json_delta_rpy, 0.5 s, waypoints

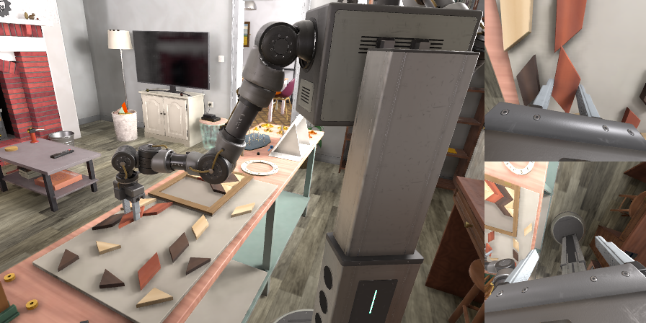R 315 -25 550, 0 0 -100, 0 -100 0, 110. L 181 705 62, 0 0 -100, -65 -76 0, 43. Base. Camera -700 415 621, 92 -9 -38, -9 -100 4

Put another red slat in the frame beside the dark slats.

{"right": {"position": {"x": 0.6, "y": -0.7, "z": -0.1}, "rotation": {"roll": 0.1, "pitch": 0.0, "yaw": 0.0}}, "left": {"position": {"x": 153.9, "y": -125.1, "z": 3.7}, "rotation": {"roll": 0.0, "pitch": 0.2, "yaw": 28.6}, "grip": 0.34}}
